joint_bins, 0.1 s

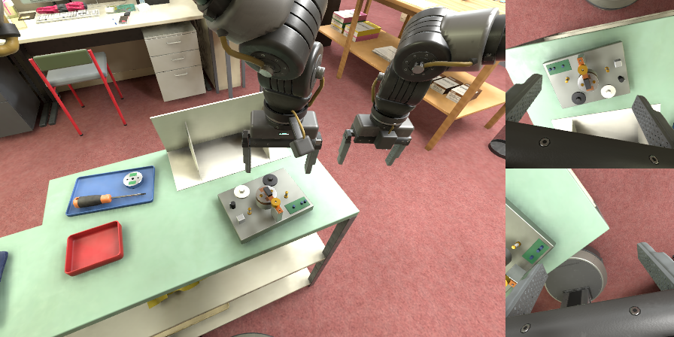R joints 114 29 -123 97 -67 18 -25, 554 -263 204, 0 0 -100, 0 -100 0, 110. L joints 134 -12 -129 99 -35 36 -156, 458 -37 277, 0 0 -100, -1 100 0, 110. Torso joints 716. Base. Camera 127 3 649, 66 2 -75, 3 -100 0

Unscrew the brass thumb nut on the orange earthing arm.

128 128 128 128 128 128 128 255 113 127 130 123 118 118 128 162 129 128 128 128
